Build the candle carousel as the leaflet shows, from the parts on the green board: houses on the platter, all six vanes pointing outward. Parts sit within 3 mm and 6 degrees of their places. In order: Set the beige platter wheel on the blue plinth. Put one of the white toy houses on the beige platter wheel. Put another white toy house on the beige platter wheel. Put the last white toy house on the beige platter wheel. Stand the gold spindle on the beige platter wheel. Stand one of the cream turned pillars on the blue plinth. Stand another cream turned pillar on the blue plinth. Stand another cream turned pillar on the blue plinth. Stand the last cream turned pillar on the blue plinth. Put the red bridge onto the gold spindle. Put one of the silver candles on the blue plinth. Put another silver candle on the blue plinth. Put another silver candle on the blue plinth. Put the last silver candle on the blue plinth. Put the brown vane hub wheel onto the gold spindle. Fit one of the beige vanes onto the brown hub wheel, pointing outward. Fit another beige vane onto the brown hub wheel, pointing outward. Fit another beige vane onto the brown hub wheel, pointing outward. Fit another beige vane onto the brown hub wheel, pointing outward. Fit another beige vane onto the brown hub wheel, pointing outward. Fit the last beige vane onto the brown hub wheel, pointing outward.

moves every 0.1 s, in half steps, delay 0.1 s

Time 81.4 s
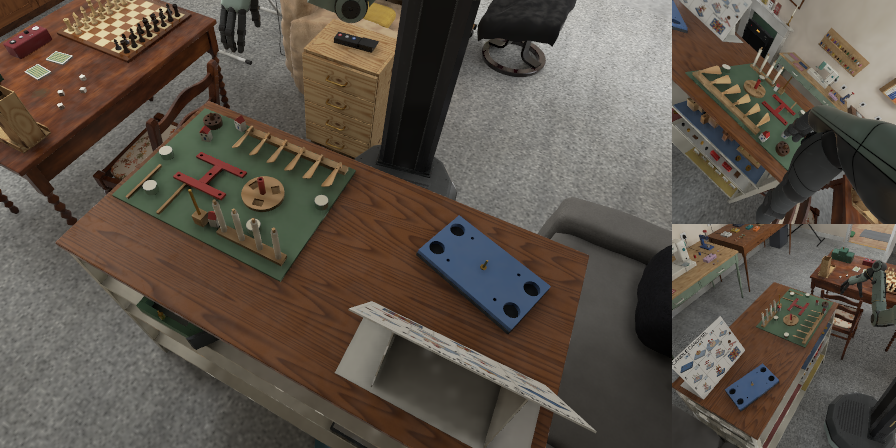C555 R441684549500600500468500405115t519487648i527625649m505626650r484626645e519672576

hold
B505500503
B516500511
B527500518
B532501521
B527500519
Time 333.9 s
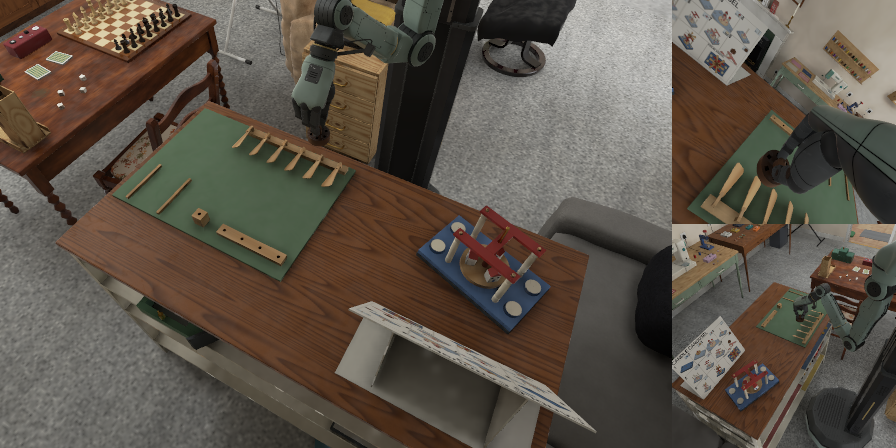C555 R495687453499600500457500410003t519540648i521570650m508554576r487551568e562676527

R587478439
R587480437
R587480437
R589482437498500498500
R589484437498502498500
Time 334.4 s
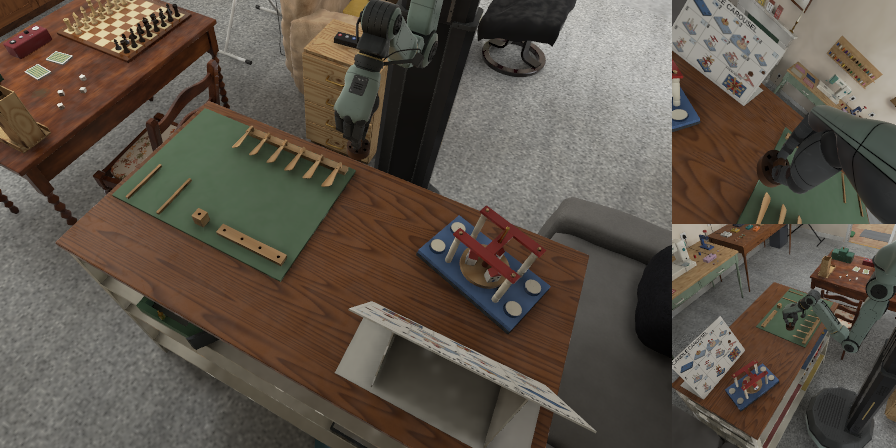C555 R522681435499600501456500410003t519540648i521570650m508554576r487551568e564676524

R589484437
R589484437
R587486437500500500500
R587488437
R589488435
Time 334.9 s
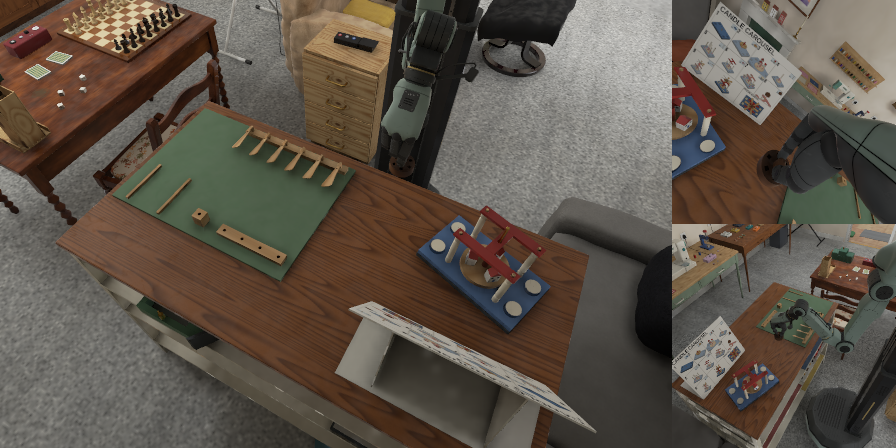C555 R547677417499600501455500411003t519540648i521570650m508554576r487551568e565674513

R589488435498502498500
R589490437
R589490437
R587492435t502508498i501492497r500501500
R587494435500502498500
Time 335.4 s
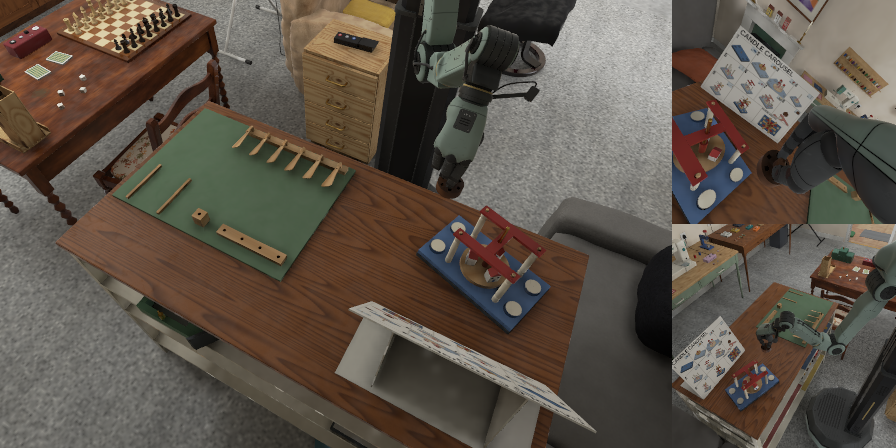C555 R572674400500600501454500411003t519540648i521570650m508554576r487551568e572670497

R587498437
R583498439498502500500
R573500447
R560504455
R544510464
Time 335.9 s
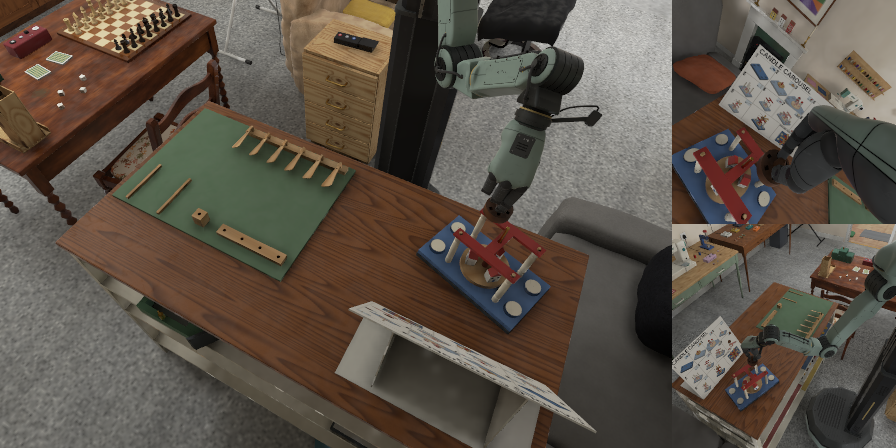C555 R594674384499600501452501412003t520540648i521570650m508554576r486552568e583663483

R528516476
R514518490
R502516498
R498510500
hold
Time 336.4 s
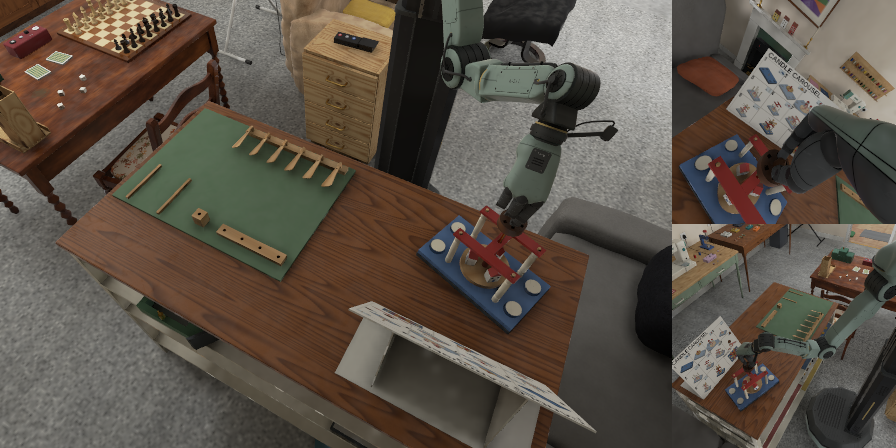C555 R600678379500600500452500412003t520540648i521570650m508554576r486552568e586660480

hold
hold
R500502500
R500504500498500500500
R500504500
hold
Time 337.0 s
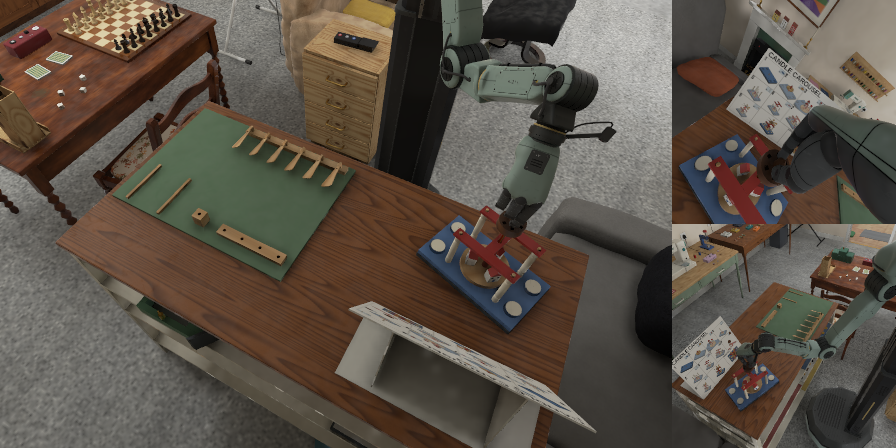C555 R600679379500600500452500412003t520540648i521570650m508554576r486552568e586661481

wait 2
R500502500
hold
R500502500
R500502500
R500506500
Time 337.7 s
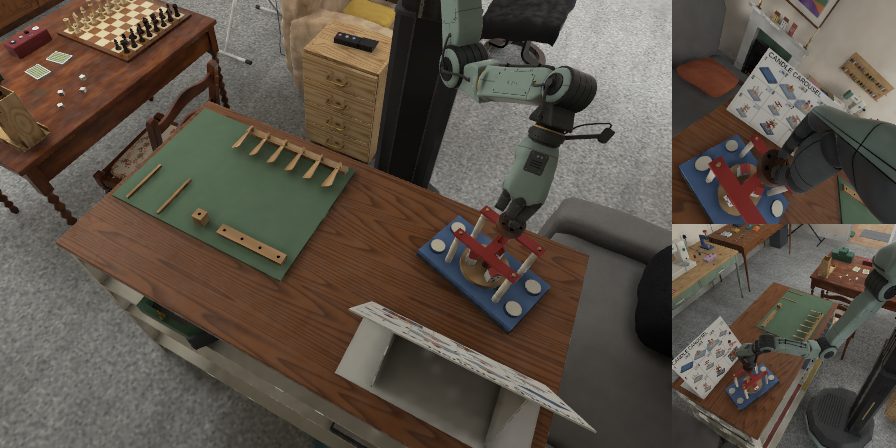C555 R600679379500600499452499412003t520540648i521570650m508554576r486552568e586661481

R498508500
R498510500
R500510500
R500510500
R500508500
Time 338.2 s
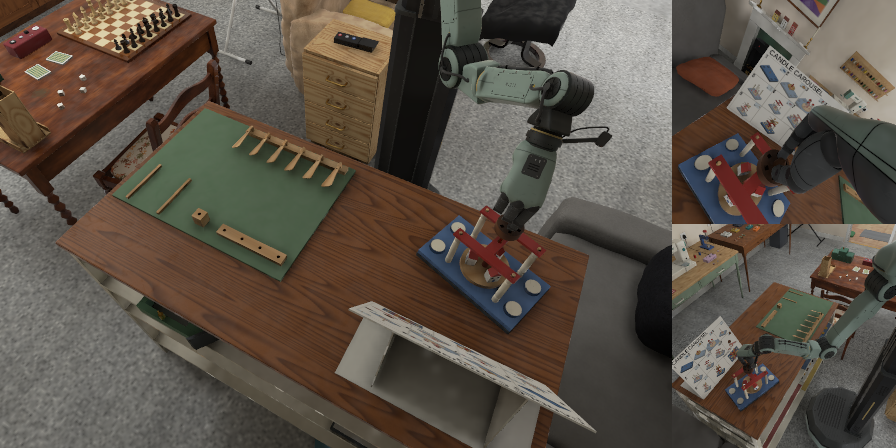C555 R599682379500600499452500412003t520540648i521570650m508554576r486552568e585662482

R500508500
R500510500
R500510500
R500508500
hold
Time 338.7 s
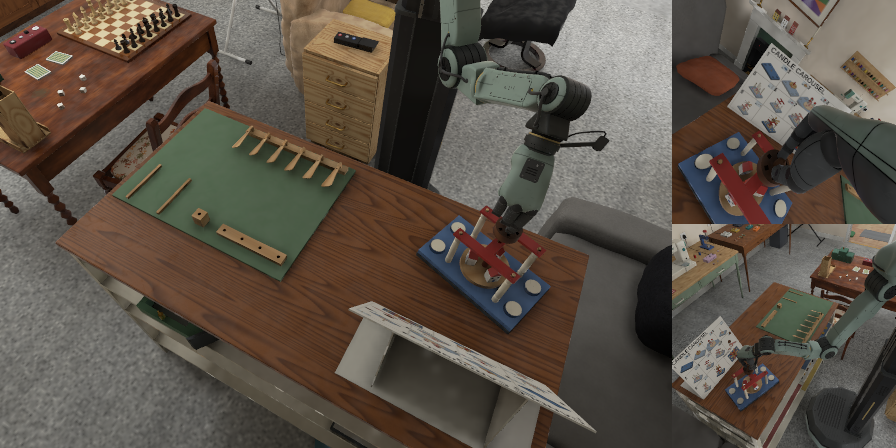C555 R599684379500600499453499412003t520540648i521570650m508554576r486552568e585662483

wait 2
Rt501504499i501496499
Rt500501500i500499500
Rt500499500i500501500
Rt500499500
Rt500499500i500501500
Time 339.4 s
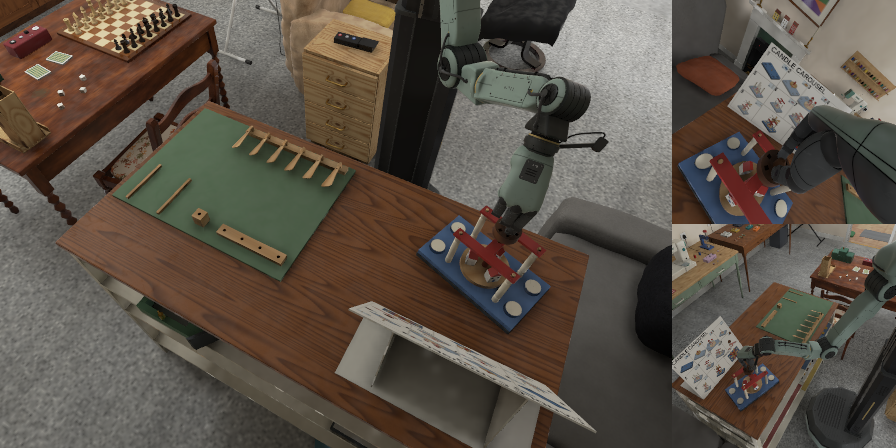C555 R600685379500600499452499412005t520539649i521571650m508554576r486552568e585662483

Rt500499500i500501500
Rt500495500i499506500m500500501r500500501
Rt500495500i499506500m500501504r500498505
Rm500498508r500497508
Rt500499500m500499505r500497508
Ri500501500m500499507r500499506
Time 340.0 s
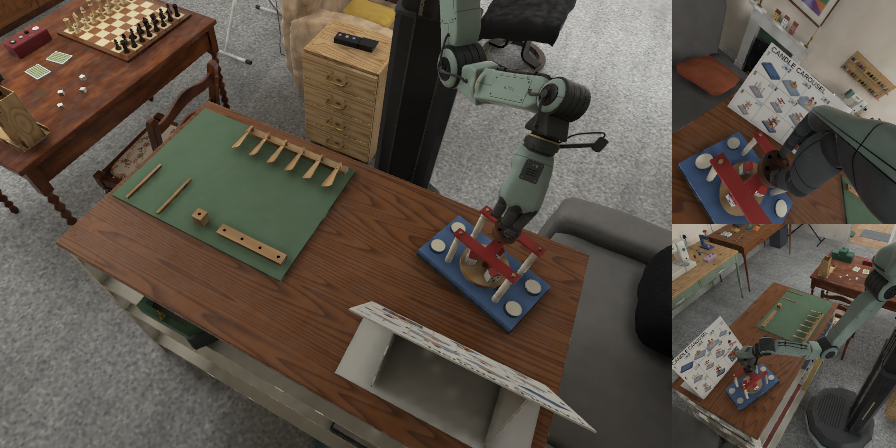C555 R600685379500600499452499412013t520533649i521578650m508553582r487549574e585662483

Rm500500507r500500504
hold
hold
R500484502r500500501
R498468502t500502500i500498500
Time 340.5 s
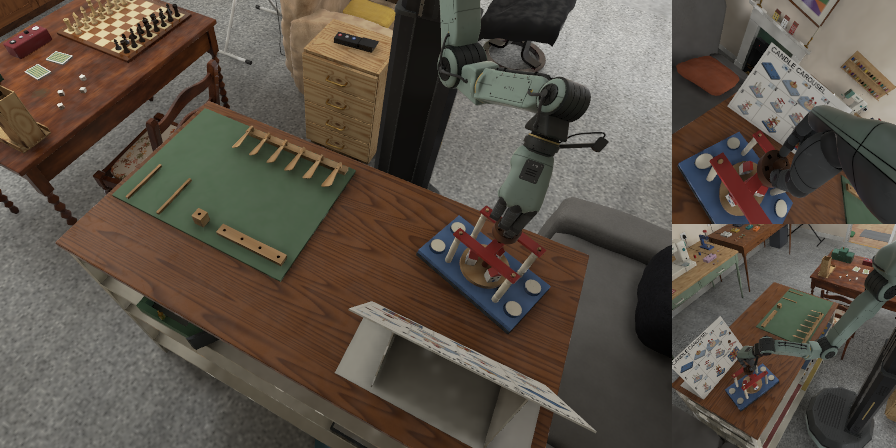C555 R599685379500600500452499412013t520533649i521579650m508553589r487549579e585662483

R490460510
R480462522500498502500t500506499i500494499m500500498r500500498
R462466540502490504500t500502500i500498500m499500500r500499500
R443472557504484506500t500502499i500497499r500500499
R431480565506476510500t500499500i500501500r500500501
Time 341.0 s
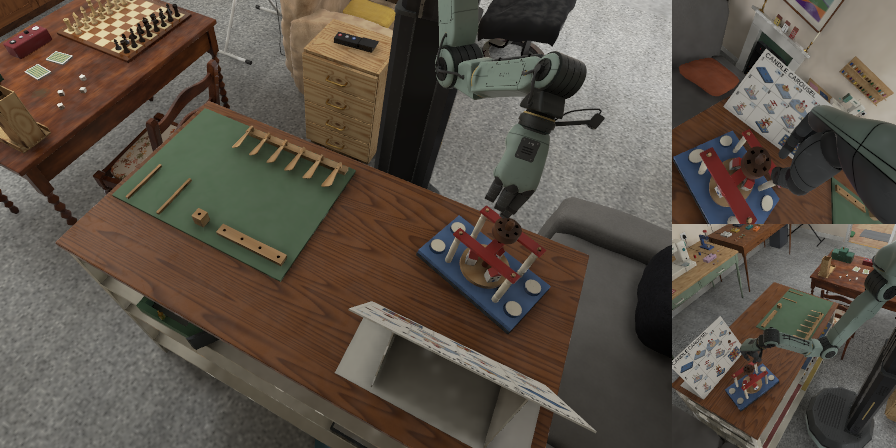C555 R595676384498600499455499410007t520538648i521574650m508553588r487548579e583663484

R425488567506470512500m500500501
R421500567506468512500t500499501
R421510565506468512500
R421518563504468512500
R421524563504468514500
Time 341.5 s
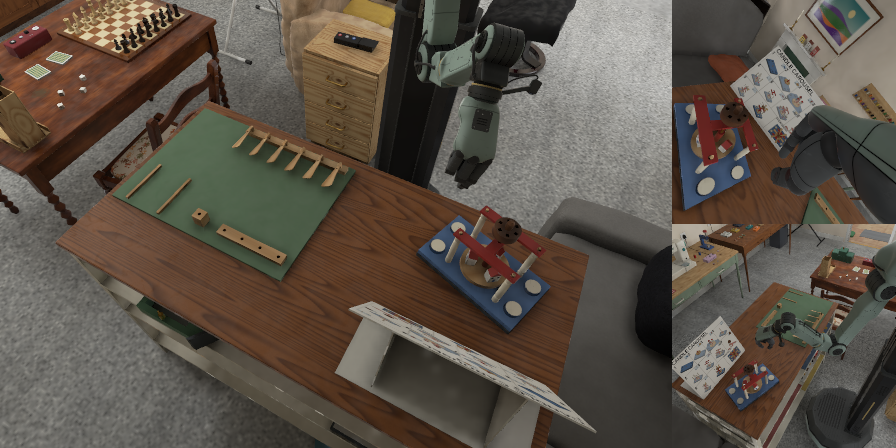C555 R572674403487599501484499401008t520536649i521575650m508552590r487548580e573670498

R421530563502468514500
R423534561502468514500
R425536561500468514500
R425538561500468514500
R425540563498468514500
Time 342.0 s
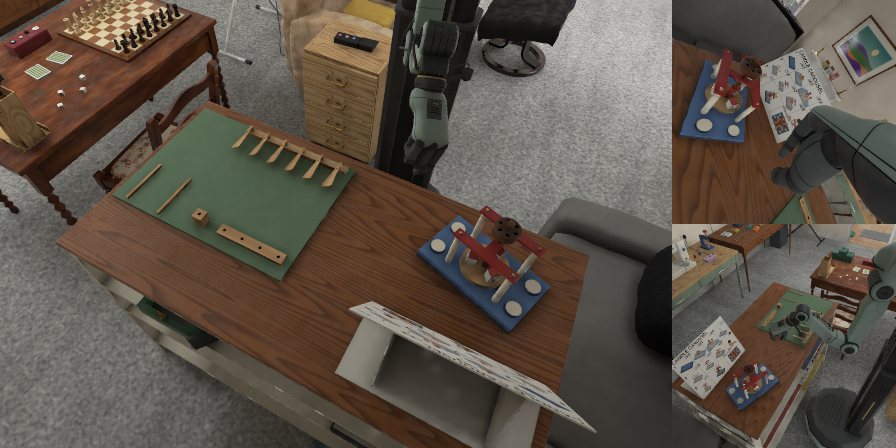C555 R550682420474597495516499401008t520537649i521575650m508552590r487548580e567675519

R427540563498468512500
R429538561498470512500
R431538557496470512500
R435540555496472512500
R437538555496472512500
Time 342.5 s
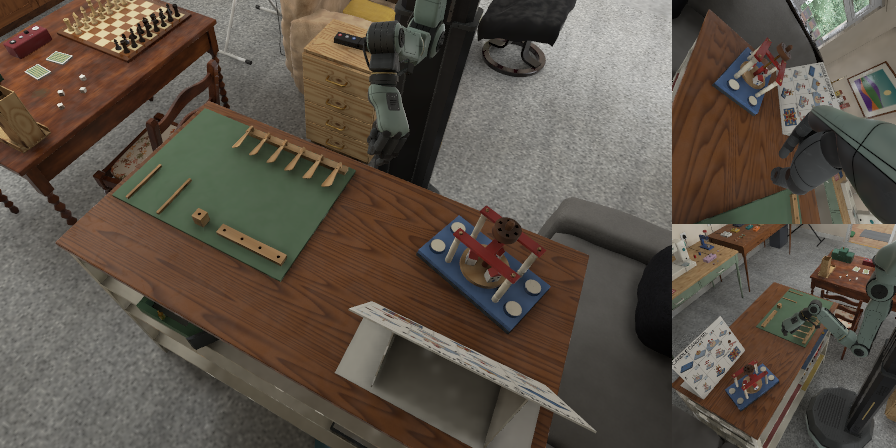C555 R530693436467593482544498410008t520537649i521575650m508552590r487548580e571676536

R437538555496472512500
R435538557496474510500
R435538557496474510500
R435538557496474510500
R433540559496474510500
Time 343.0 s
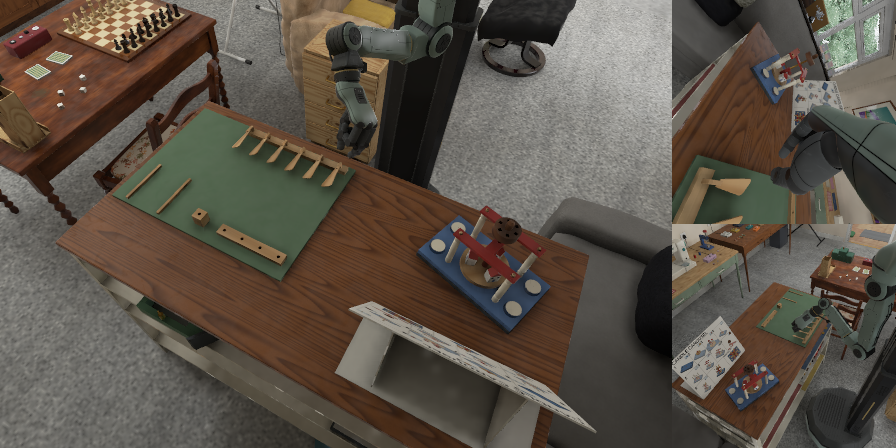C555 R512703451465588468566498425008t520537649i521575650m508552590r487548580e576676537

R429542561494472510500
R427544563494470508500
R427546565496472508500
R429546563496476508500
R439542555498482506500
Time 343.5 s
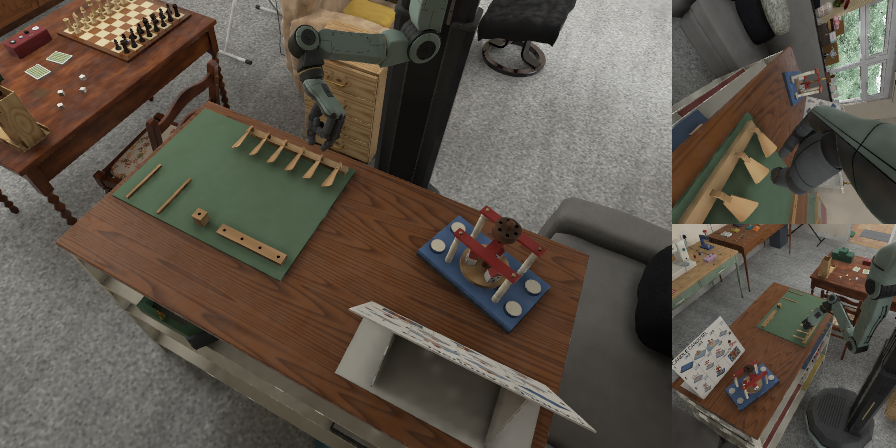C555 R493714468469582452583499445008t520537649i521575650m508552590r487548580e566676531

R450538548500488502500
R466532532
R480524518504498500500
R492512506
hold
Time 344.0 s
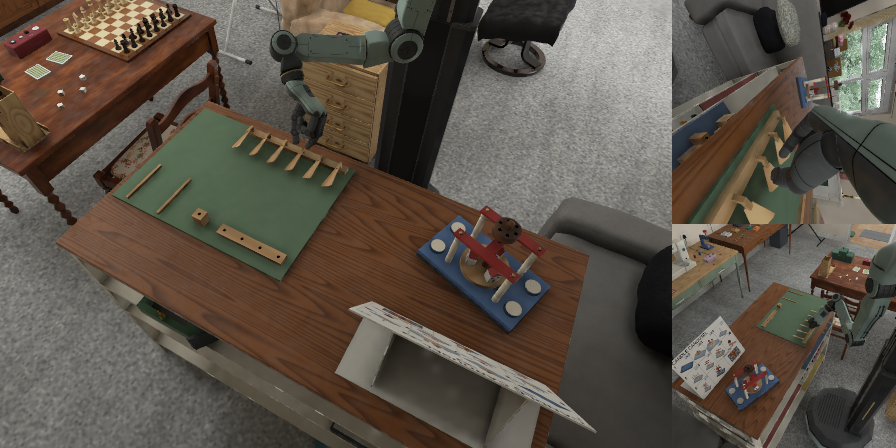C555 R483723477472580448588499452008t520537649i521575650m508552590r487548580e555675530

hold
R500500500
R500502500
R500510498
R502520496
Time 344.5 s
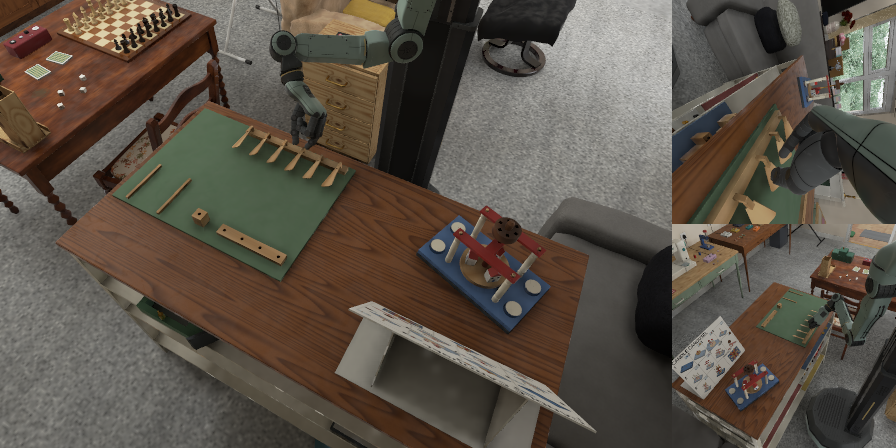C555 R483723477472581448588500452008t520537649i521575650m508552590r487548580e555675530

R502528498
R500530500
R500524500
R500514500
hold
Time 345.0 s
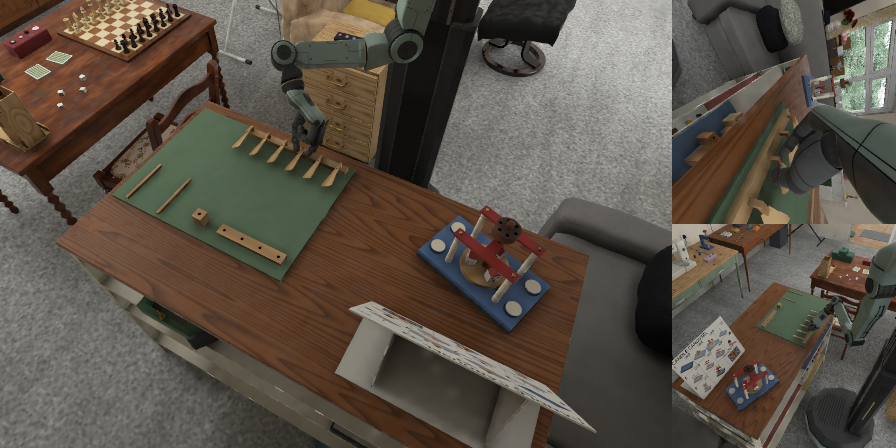C555 R483730476472581448588499452008t520537649i521575650m508552590r487548580e555675530

hold
Rt500502500
Rt500506500i500497501
hold
Rt500505500i501495500
Rt500505500i501493500
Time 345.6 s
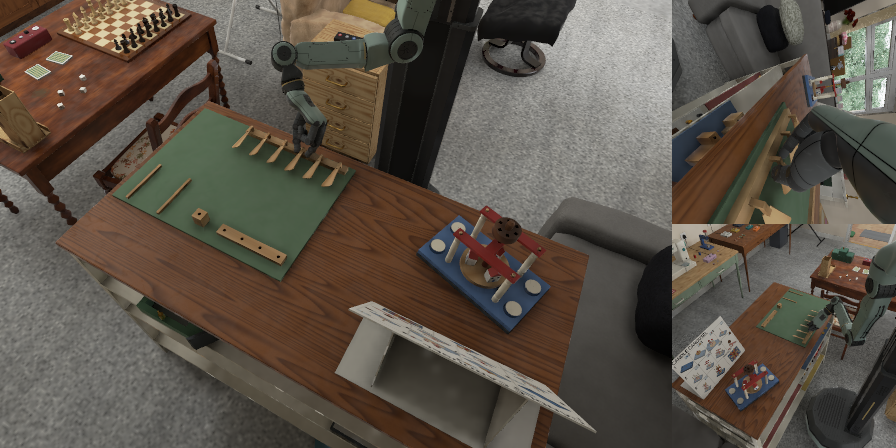C555 R483731476472581448588500452003t520541649i521573651m508552590r487548580e555675530

Rt499500500i501493500
Rt500499500i501494500
Rt500503499i500496499
Rt500508498i500495498m500500498r500500499
Rt501510497i501494497m500499496r500500496
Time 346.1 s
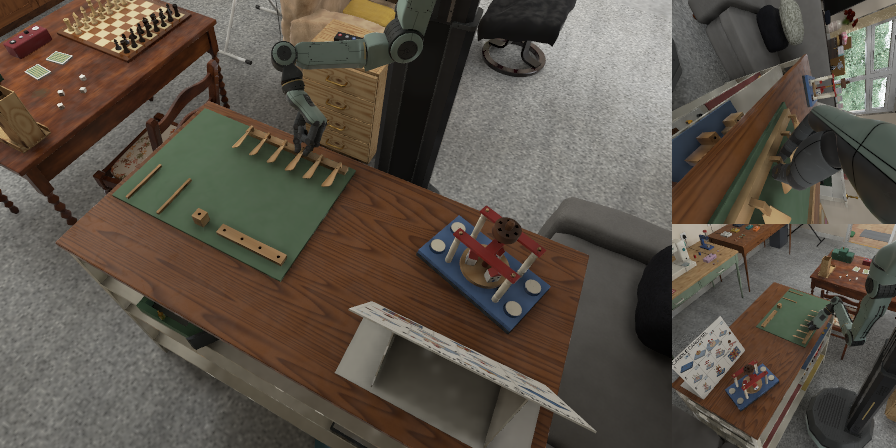C555 R483730476472581448588500452000t520542649i522566651m508552590r487548580e555675530

Ri501493498
Ri501493498m500500496r500500496
Rt500508498m500500496r500500497
Ri501492497m500500496r500500497
Rm500500496r500501497
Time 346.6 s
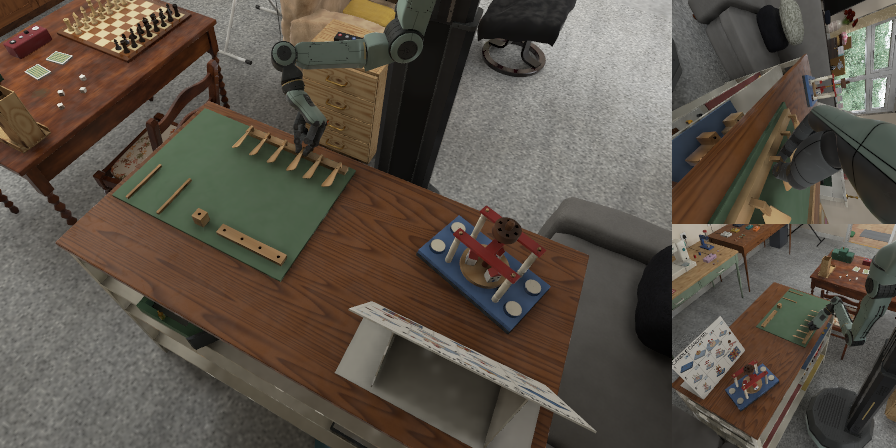C555 R483731476472581448588500452000t520544648i522566651m508552584r487548574e555675530

R500498500m501500496r500501497
R500484500m501500496r500501497
R502468498
R512456488500502500500m500501498r500501497
R524448476500504500500
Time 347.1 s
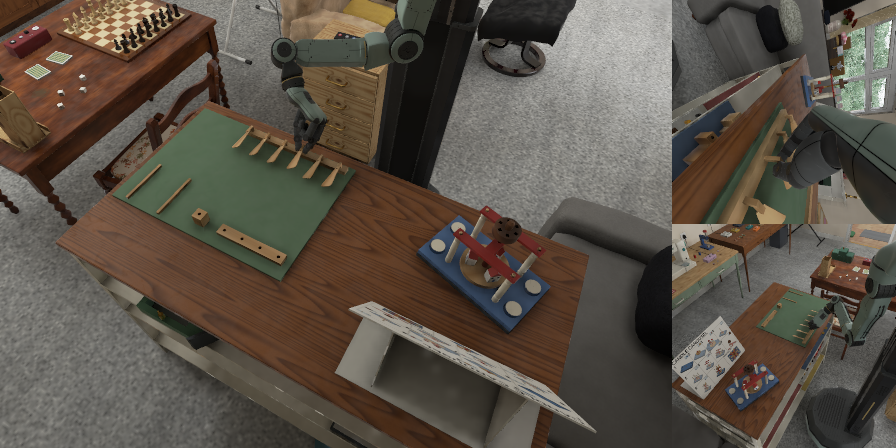C555 R483727476472581449588500452000t519544649i522566650m509552578r487550570e555675530

R536440460498510500500
R547434444498516500500t502508498m500501498r500501499
R553434435498518500500
R555436431496518500500
R557442427496520498500
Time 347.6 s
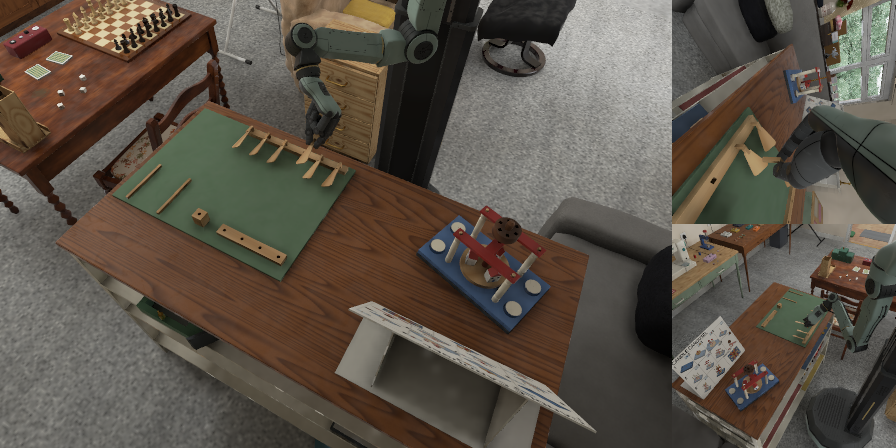C555 R492712466467581452583500444000t519544649i522566650m509554576r486551567e566676531

R559446425496520498500
R561452425496518500500
R563456427496518500500
R563462431494516500500
R561468437494514500500
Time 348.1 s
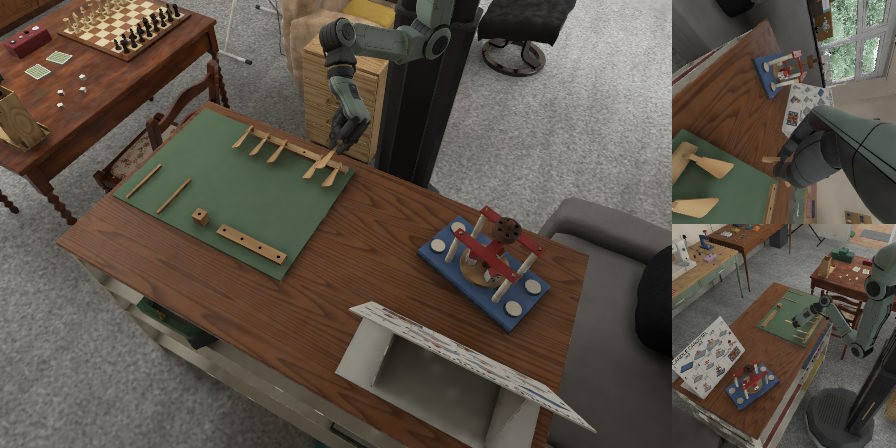C555 R509696445458581459569499428000t519544649i522566650m509554575r486551567e574676536

R561470439496514500500
R561472439496514498500
R561476439496514498500
R563478441496514500500
R565478443496514500500
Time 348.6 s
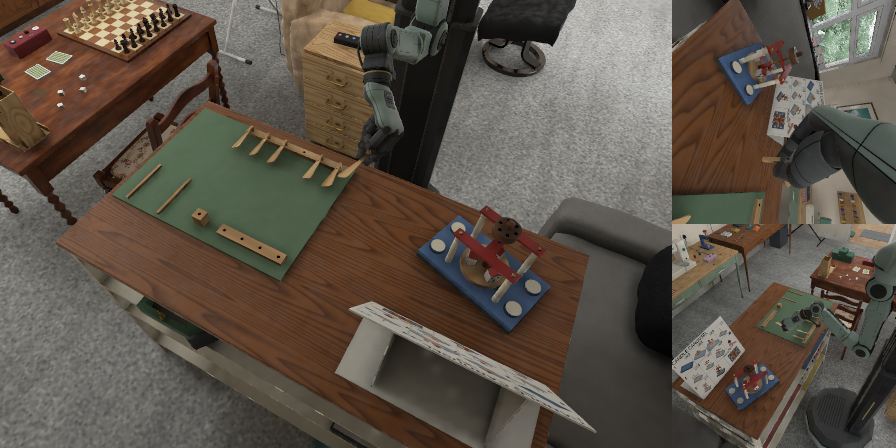C555 R526688428452580464558497418000t519544649i522566650m509554575r486551567e572676538

R565480443498512500500
R569480439498512500500
R573482437498514500500
R577482437498516500500
R581482437496516500500
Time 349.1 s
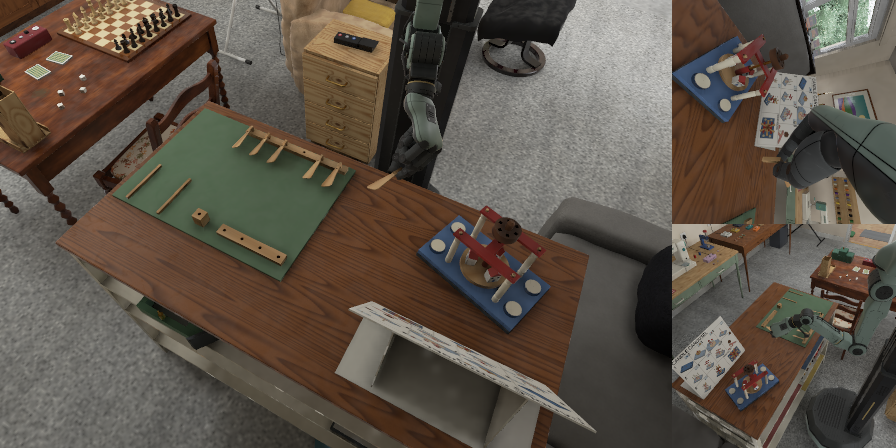C555 R544682412447579470546496411000t519544649i522566650m509554575r486551567e568676529

R585482435496516500500
R587484435498516500500
R589484435498516500500
R589486435498516500500
R589490439498516500500
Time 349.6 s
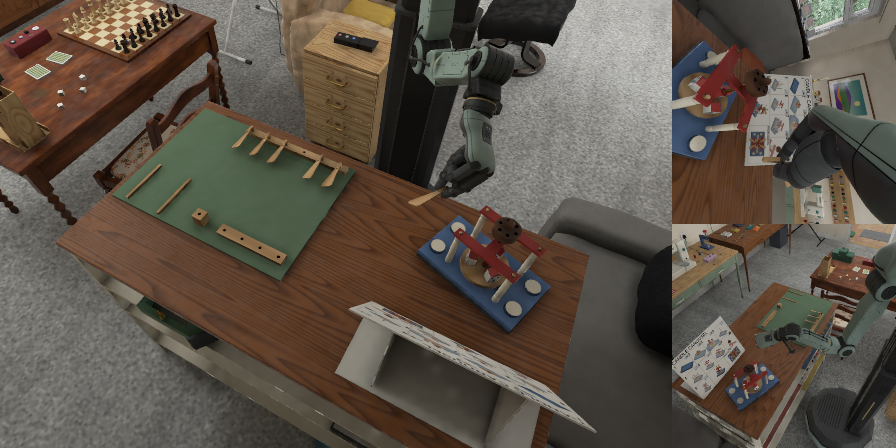C555 R565678397443579477532495405000t519544649i522566650m509554575r486551567e573674509

R585492443498514498500
R574494451498510498500
R562498459498506500500
R546506468
R532512480
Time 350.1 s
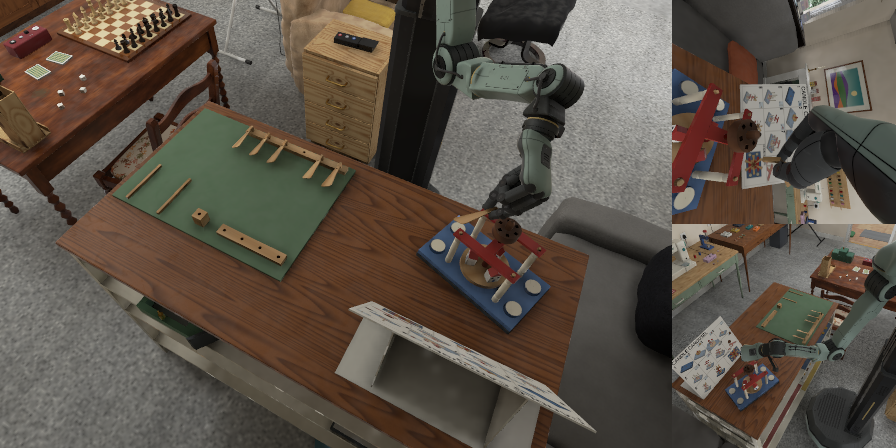C555 R589676380440578484518494402000t519544649i522566650m509554575r486551567e585666491

R516514490498500498500
R504516498
hold
R498504502t502509498i501493498
hold
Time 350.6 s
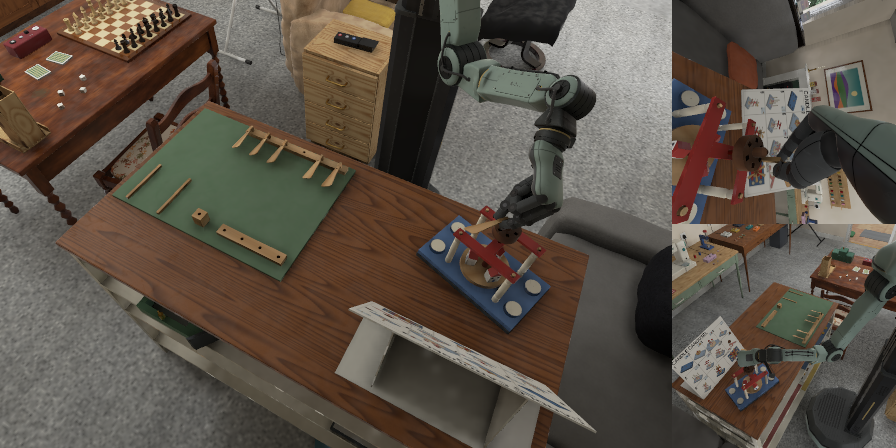C555 R593679378440578484518493402000t519544649i522566650m509554575r486551567e587665490

hold
hold
R500500500500502500500
R500502498502508500500
R500504498504512500500
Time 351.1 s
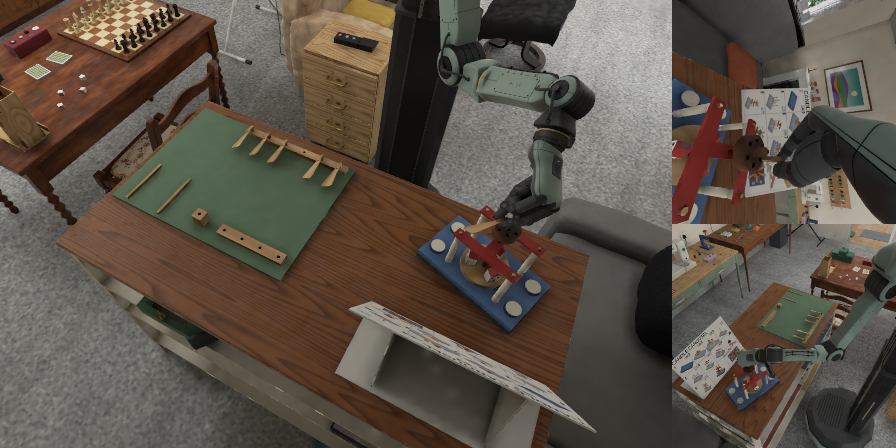C555 R593679378440578484517493402000t519545649i522567651m509554575r486551567e587665490

R498504498504516498500
R500504498502514498500
R500506498502508500500
R498508500
R498508500
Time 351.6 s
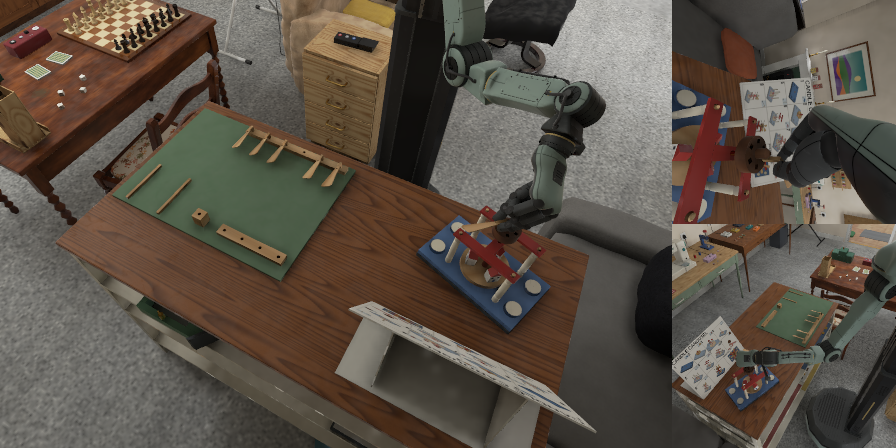C555 R593681377439579493506496400000t519545649i522567651m509554575r486551567e589663486

R500510500
R500512500
R500512500
R500510500
R500508500
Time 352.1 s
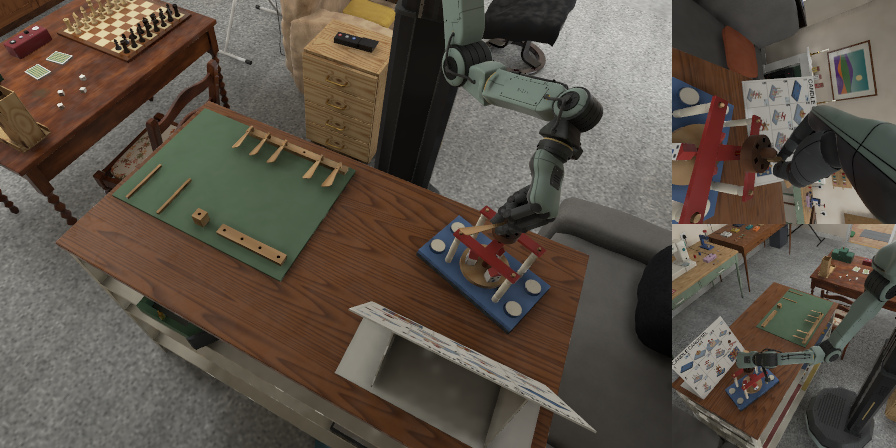C555 R593684377439579493506496400000t519545649i522567651m509554575r486551567e589663486

R500506502
hold
hold
hold
R500502500
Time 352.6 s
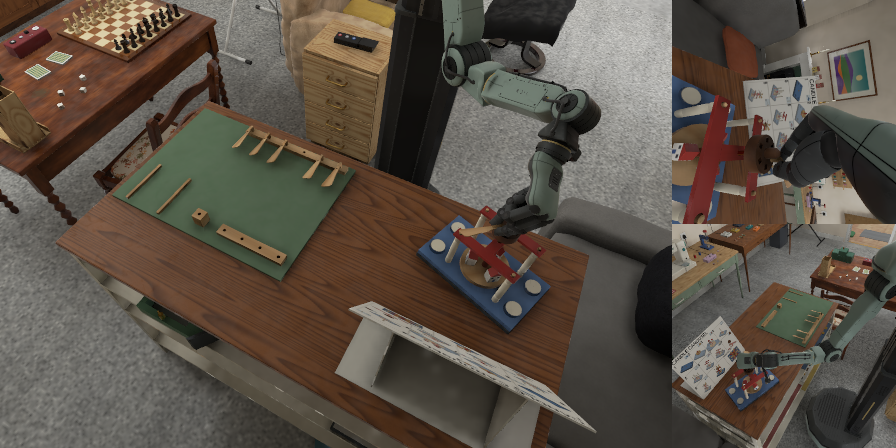C555 R593685378439579493506496400000t519545649i522567651m509554575r486551567e589663487

R500504500
R498506500
hold
R500502500
hold
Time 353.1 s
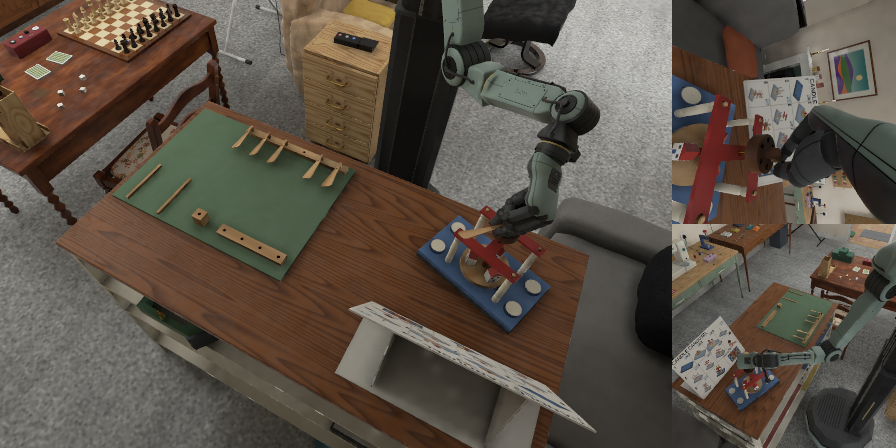C555 R593686378439579493506496400000t519545649i522567651m509554575r486551567e589664487

Rt503508497
hold
Rt503507498
Rt501503499i500496499
Rt500500501i500501500
hold
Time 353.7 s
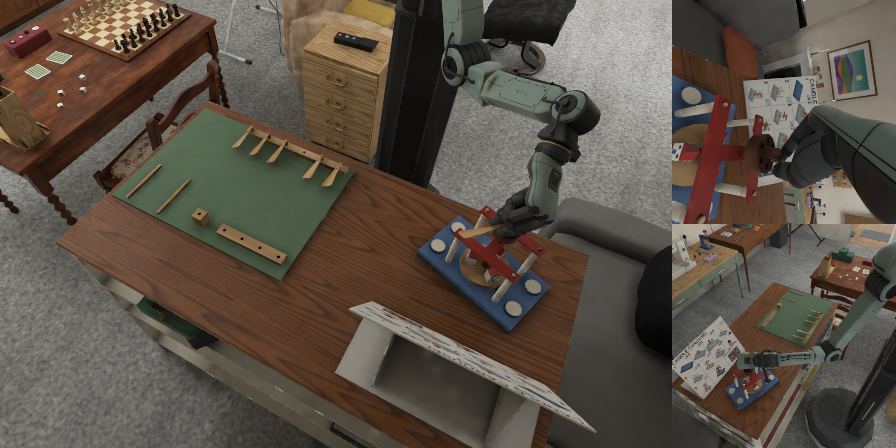C555 R593686377439579493506496400000t519545649i522567651m509554575r486551567e589664487

R500502500t500499500i500501500
Ri500501500
Rt500498499i500501499
Rt500495499i499505499m500500501r500499501
Rm500499506r500498506
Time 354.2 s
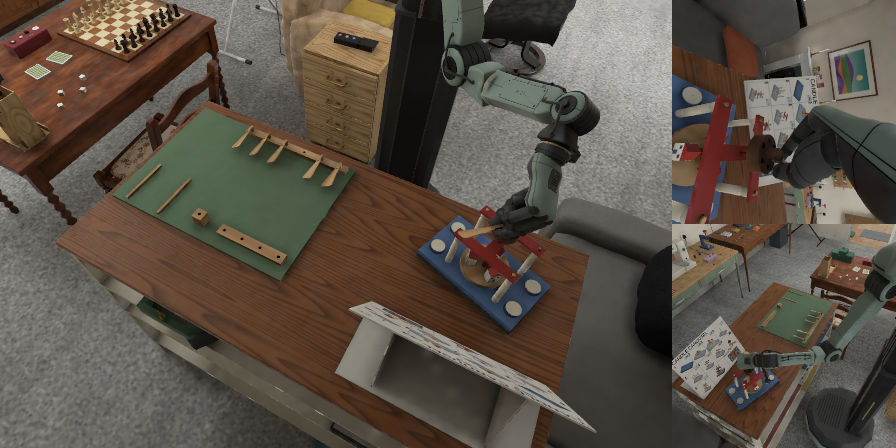C555 R593686377439579493506496400000t519543649i522569651m509554575r486551567e589664487

Rt500497500m500497507r500498509
Ri500501500m499500507r500498509
Rm499500504r500499506
Rt501501500m500500503
Rm500500503r500500502
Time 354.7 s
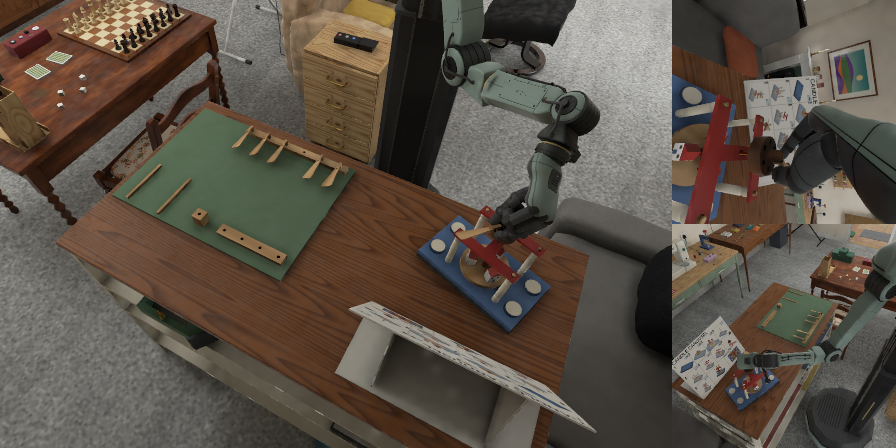C555 R593686377439579493506496400005t519539649i521574650m508553584r487548577e589664487

hold
Rm500500503
R500490500m500500503
R500474500t500498500i500501500
R490464510500502500500t500497500i500502500
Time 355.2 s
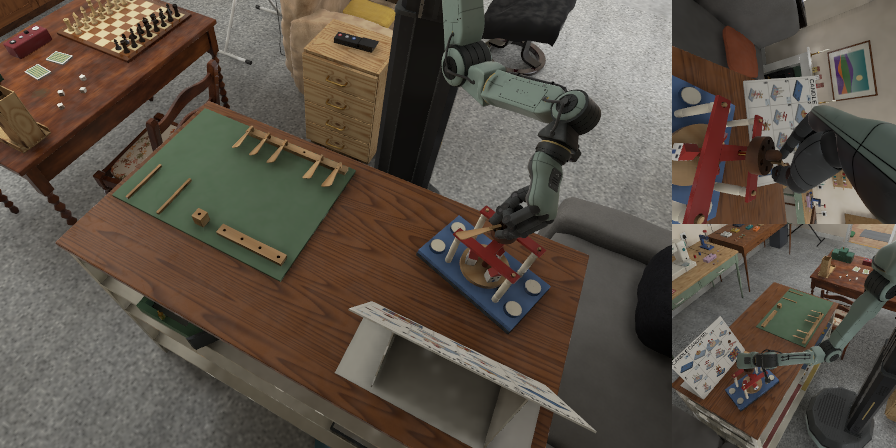C555 R593685377439579493506496400004t519540648i521573650m508552588r487548579e589663487

R474462522500506498500m500500501
R454466536500514496500
R438470545500524492500
R431476551500532490500
R432480549500536490500
